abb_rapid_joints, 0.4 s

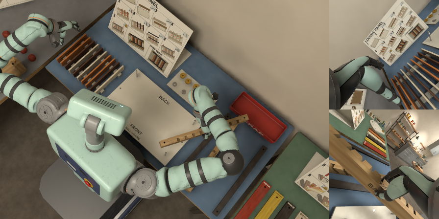R joints 114 64 -97 110 -126 144 -50, 428 -245 975, 0 0 -100, -51 -86 0, 19, tips 14 24 105, 17 53 105, 4 57 106. L joints -38 78 77 127 124 -98 49, 329 454 1061, 0 0 -100, -100 0 0, 81, tips 13 10 103, 18 -89 104, 3 -90 105. Torso joints 190. Base. Camera 6 -306 2305, 27 18 -95, 67 -74 5
T_ROB_R: MoveAbsJ [114.1,63.7,-97.2,110.4,-126.4,143.7,-50.4], vmax, fine, tool0;
T_ROB_R: g_MoveTo 18.7;
T_ROB_R: Set_thumb [13.8,23.7,104.5];
T_ROB_R: Set_index [17.1,52.8,104.7];
T_ROB_R: Set_middle [4.2,57.1,105.7];
T_ROB_L: MoveAbsJ [-37.8,77.9,77.4,126.8,124.0,-97.6,49.2], vmax, fine, tool0;
T_ROB_L: g_MoveTo 80.6;
T_ROB_L: Set_thumb [12.7,10.3,103.3];
T_ROB_L: Set_index [17.8,-89.0,104.3];
T_ROB_L: Set_middle [3.5,-89.5,105.3];
Set_torso [190.3];
Set_base [0.0,0.0,0.0];

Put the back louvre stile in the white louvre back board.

T_ROB_R: MoveAbsJ [111.4,47.6,-90.9,94.9,-115.3,145.0,-30.7], vmax, fine, tool0;
T_ROB_R: g_MoveTo 3.7;
T_ROB_R: Set_thumb [13.8,45.7,96.5];
T_ROB_R: Set_index [16.9,41.9,101.2];
T_ROB_R: Set_middle [4.2,46.1,101.7];
T_ROB_L: MoveAbsJ [-37.8,77.8,77.1,126.8,123.8,-97.5,49.1], vmax, fine, tool0;
Set_torso [191.6];
